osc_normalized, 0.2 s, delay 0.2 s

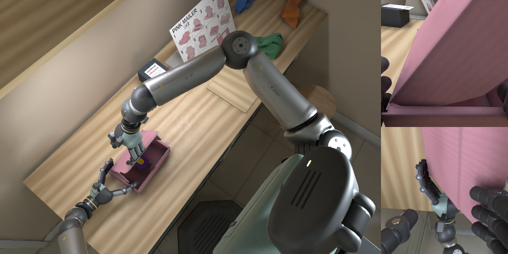R 561 81 1078, 5 36 -93, -98 -14 -11, 60, tips 0 -39 144, 23 36 146, 0 38 146, -23 39 146. L 562 135 897, 5 -98 -21, -100 -6 2, 120, tips 0 70 145, 23 -68 147, 0 -68 147, -23 -68 147. Base. Camera 214 185 1999, 23 -33 -91, -75 -66 5

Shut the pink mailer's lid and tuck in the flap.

[-0.075, 0.023, -0.072, -0.048, -0.014, -0.013, 0.06, 0.000, 0.000, 0.000, 0.000, 0.000, 0.000, 0.000, 0.000, 0.000, 0.000, 0.000, 0.000, 0.000, 0.000, 0.000, 0.000, 0.000, 0.000, -0.86, 0.000, -0.006, 0.001, 0.000, 0.000, 0.000, 0.000, 0.000, 0.000, 0.000, 0.000, 0.000, 0.000, 0.000, 0.000]
